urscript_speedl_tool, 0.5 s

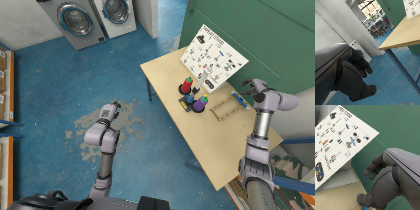R 533 564 355, -10 94 32, 29 -28 92, 42, tips 15 19 124, 23 76 125, 5 76 125, -11 40 66, -27 38 59. L -247 619 233, 1 90 43, -10 43 -90, 25, tips 15 -27 124, 22 -67 125, 5 -67 125, -11 -40 66, -27 -38 59. Base. Head 9 67. Camera 739, 0 92 40, 100 0 0

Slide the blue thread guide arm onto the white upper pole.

speedl(in_tool([-0.079, -0.005, 0.035, 0.06, 0.04, 0.66]), a=5) # right
rq_move(136) # right
set_thumb([0.002, -0.002, 0.000]) # right
set_index([0.000, 0.003, 0.000]) # right
set_middle([0.000, 0.000, 0.000]) # right
set_ring([0.000, 0.000, 0.000]) # right
set_little([0.000, 0.000, 0.000]) # right
speedl(in_tool([0.000, 0.000, 0.000, 0.00, 0.00, 0.00]), a=5) # left
rq_move(190) # left
set_thumb([0.000, 0.000, 0.000]) # left
set_index([0.000, 0.000, 0.000]) # left
set_middle([0.000, 0.000, 0.000]) # left
set_ring([0.000, 0.000, 0.000]) # left
set_little([0.000, 0.000, 0.000]) # left
set_base([0.000, 0.000, 0.000])
set_head([0.00, 0.00])
